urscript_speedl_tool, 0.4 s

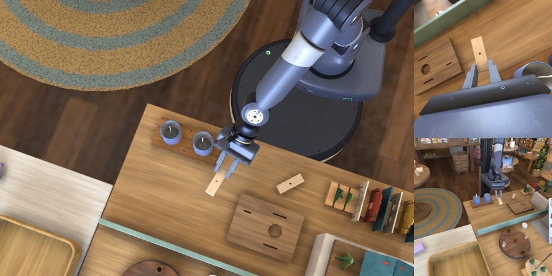R 43 1297 230, -35 74 -57, -85 0 53, 25. Base. Camera 1374, 0 97 24, 100 0 0

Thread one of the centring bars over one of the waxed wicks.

speedl(in_tool([0.078, 0.124, -0.115, 0.25, -0.09, -0.32]), a=5)
rq_move(253)
set_base([0.000, 0.000, 0.000])
